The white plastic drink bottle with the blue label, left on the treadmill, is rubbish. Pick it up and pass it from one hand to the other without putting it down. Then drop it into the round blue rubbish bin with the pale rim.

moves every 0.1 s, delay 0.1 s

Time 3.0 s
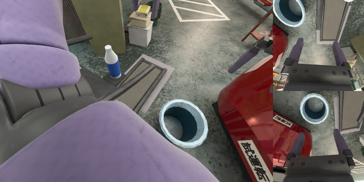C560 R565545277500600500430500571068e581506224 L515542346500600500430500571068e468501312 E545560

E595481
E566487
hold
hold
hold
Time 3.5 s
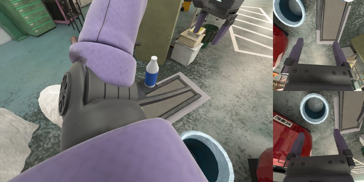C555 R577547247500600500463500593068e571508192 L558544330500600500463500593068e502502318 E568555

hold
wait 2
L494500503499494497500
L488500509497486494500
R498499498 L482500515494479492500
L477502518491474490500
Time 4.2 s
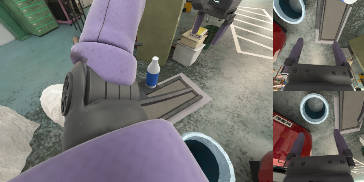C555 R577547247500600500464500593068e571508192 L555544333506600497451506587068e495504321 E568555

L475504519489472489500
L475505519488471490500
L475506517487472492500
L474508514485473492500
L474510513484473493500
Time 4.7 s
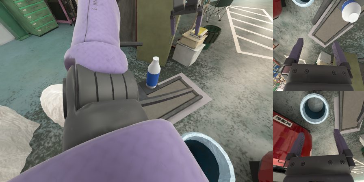C555 R577546247500600500463500593068e572508191 L544546343528595485420532551068e481514325 E568555

L473512512483473494500
L473514510481474495500
L473516508480475495500
L474518506479476496500
L475520504477477496500e492534493
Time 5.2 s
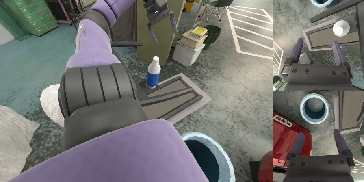C555 R577547247500600500463500593068e572508191 L529555352552581472415550486068e470542326 E568555

L476522501476479497500
L478524499476480498500
L481526498475480498500e490519490
L482527496473482499500e490514490
L486528494472483499500
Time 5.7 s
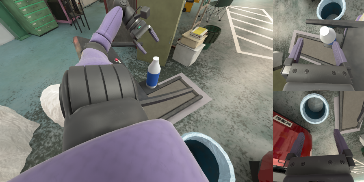C555 R577546247500600500464500593068e572508191 L518567353568563463431537437068e465554321 E568555

L490529493473485499500
L495527492477488500500
L500524491483492500500
L503521492491496500500
L503516493
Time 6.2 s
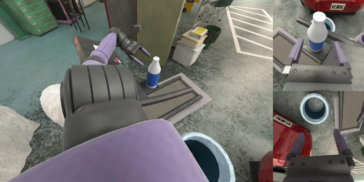C555 R577547247500600500464500593068e572508191 L515582350579543457451502413068e464563316 E568555

L501508495
hold
hold
hold
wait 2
L499498496
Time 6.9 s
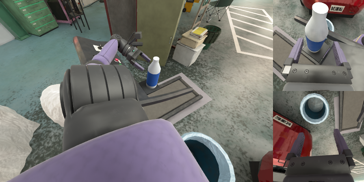C555 R577547247500600500464500593068e572508191 L515587349579542456452500412068e464565315 E568555

L499497496
L499498497
hold
hold
hold
Le497494502
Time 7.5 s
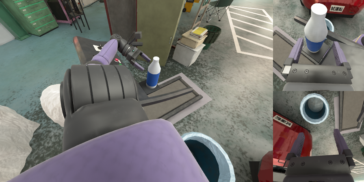C555 R577547247500600500464500593068e572508191 L515587349579542456452500412068e464566314 E568555

Le492487504
Le491483505
Le493482506
Le495481506
Le497485505
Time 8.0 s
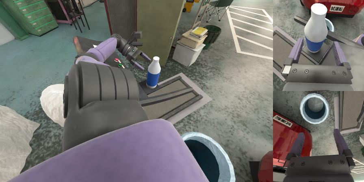C555 R577546247500600500464500593068e572508191 L515587349579542456452500412068e460559316 E568555

hold
hold
hold
L506502497
L513505496
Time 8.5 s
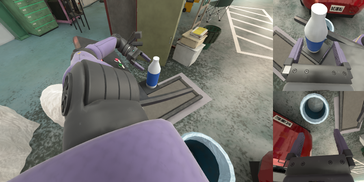C555 R577546247500600500464500593068e572508191 L517587349579542456452500412068e459555317 E568555

L517507493
L518509490
L516509489
L513508490
L509506492
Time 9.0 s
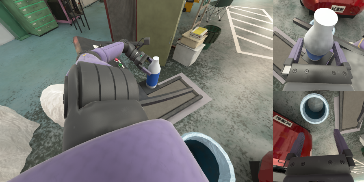C555 R577546247500600500464500593068e572508191 L525592345579542456452500412068e461558318 E568555

L506503494
L503501495
hold
hold
L499498498500500500460
L499498498500500500460
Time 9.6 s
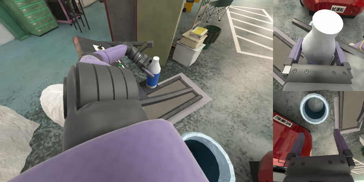C555 R577546247500600500464500593068e572508191 L528594344579542456452500412068e462559317 E568555

L499499498500500500460
L499499498500500500460
L499499498501500500490
L499499498501500500490
L499499498500500500490
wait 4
E492500
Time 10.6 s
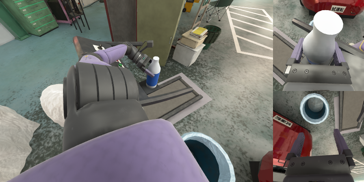C555 R577546247500600500464500593068e572508191 L528594344579543456452500412062e462559317 E568555

E471499
E439497
E405495
E379494
E364493
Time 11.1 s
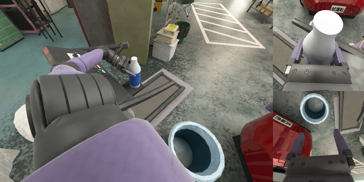C554 R570547267500600500439500579068e580508212 L496594347588542480478500402062e440560303 E552554

E364493
E377494
E404495
E439497
hold
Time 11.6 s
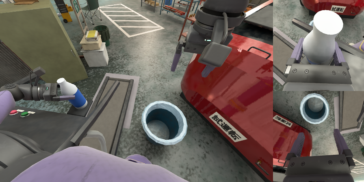C552 R534547302500600500403500525068e575509264 L426594319582542539543500410062e409560250 E514552

hold
hold
hold
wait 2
R504503500503505503500 L502487501
R508506502505511506500 L504474506
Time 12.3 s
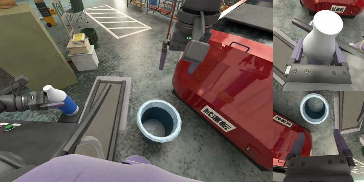C552 R529547304500600500402500519068e574509269 L420594313579543544549499413062e408559243 E510552

R513510504507516509500 L512465518e495483511
R515512506509520512500 L521463529e495480523
R515512507508520513500 L526471533
R513511506507518512500 L528480532501501500500
R512511505506518512500 L530485531
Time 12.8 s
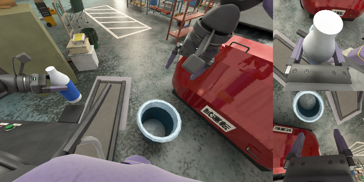C552 R535553307484598515414479546068e584515262 L428580326579543543548499412062e406552251 E510552

R512512506506519515500 L537488531500501500500
R514513507506520517500 L546490530
R515513507505521518500 L552492528501501500500
R515513507504520519500 L554494524501502500500
R514513508503519520500 L556495520
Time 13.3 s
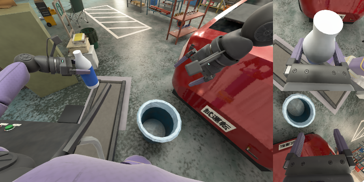C552 R542561312465586537451450571068e596526249 L453575344580543541546499411062e416558269 E510552

R514513508503518521500 L557495516501501500500
R514513508502517522500 L558496513501502500500
R513513508501516522500 L558497509
R513513509500515523500 L559498506500501500500
R512513508500514524500 L560498503500502500500
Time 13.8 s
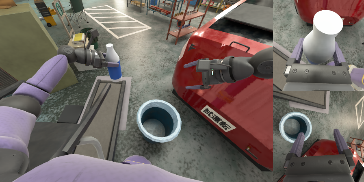C552 R548568317449568553496437578068e599533242 L481574352581543539544500410062e426561280 E510552

R511512508499513525500 L560498500
R511512509498512525500 L560498497501502500500
R511513510498511525500 L559498494
R510513510498510525500 L558498492500502500500
R509513509497508526500 L558498489
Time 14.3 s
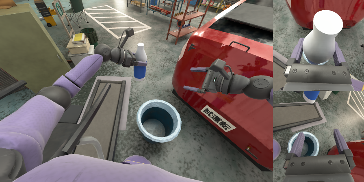C552 R556576324436540566546451574068e599545238 L516574353583543537541500409062e447563290 E510552

R509513509497507527500 L558499487501502500500
R508513510497506528500 L558499485e542494507
R507512509497504526500 L553498483500502500500e540492505
R505510508497503523500 L545498484e537493501
R503508506497502518500 L535498486
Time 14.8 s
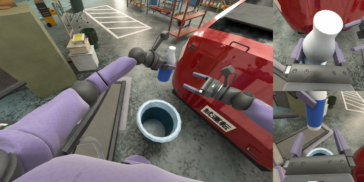C552 R561584330431510572571486570068e592560242 L547575346584543534537500407062e466561292 E510552

R501506504498501512500 L524497488501501500500
R499503501499500507500 L514498491
R498500499500500503500
L499497496
hold
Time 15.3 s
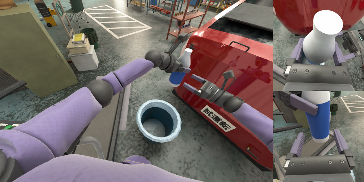C552 R562587332431500573573500569068e589564245 L557575343584543533537500407062e473561292 E510552

L498498497
L498498497500500499500
L498498497
R497498497
R496497497
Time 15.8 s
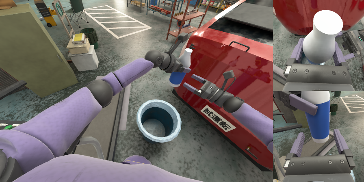C552 R563587332431500573573500569068e589564245 L557575343584543533537500407062e473561292 E510552

hold
hold
R498499499
R493499504
R488499511
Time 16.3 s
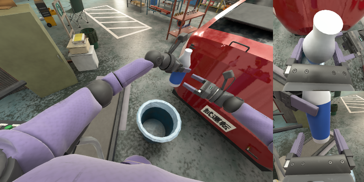C552 R562586332431500573573500569068e589564245 L557575343584543533537500407062e473561292 E510552

R484499515
R481499517
R481499515500500500500
R484499512
R488499509
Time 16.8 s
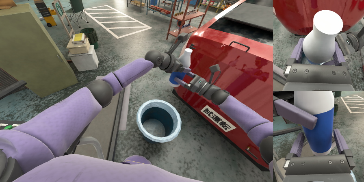C552 R554586341431500572572500569068e584566253 L557575343584543533537500407062e473561292 E510552

R491499505
R494499501
hold
R498498498
R498498498500500500460
R498498498500500500460
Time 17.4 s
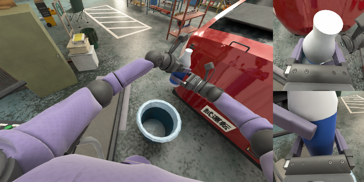C552 R551587344431500573573500569068e581566256 L557575343584543533537500407062e473561292 E510552

R498498498500500500460
R498498497500500500490
R498498497500500500490
R498498497500500500490
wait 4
L498499497500500500510
hold
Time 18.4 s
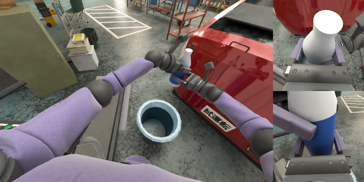C552 R551587344431500573573501569062e581566256 L557575343584542533537500407062e473561292 E510552

hold
R498498498
R498501498 L497496497
R498506498 L494490496
R499513498 L492482495
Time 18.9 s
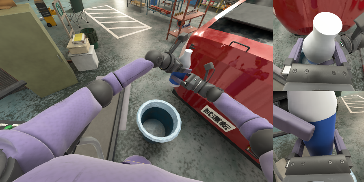C552 R551588344431500572572500569062e580567257 L557574343584543533537500407068e472560292 E510552

R498520498 L490475494
R498525497497501497500 L490471494501501501500
R500527497492501492500 L492470495503501501500
R504526497487504488500 L497472497506503502500
R507523497483509485500e515488496 L503478498510505504500
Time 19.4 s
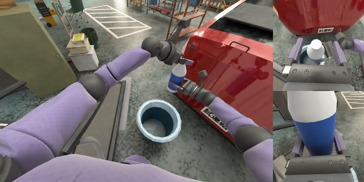C552 R552602344432512573573500568062e576569259 L553560341584543533536503407068e469555295 E510552

R509522496480513484500e518482497 L508484499513507505500
R510523494479514484500e513478505 L510490501514507505500
R510523494479513485500 L508494502512506504500
R509523494478513487500 L505496501509505504500
R508521495478513489500 L502498499506503502500
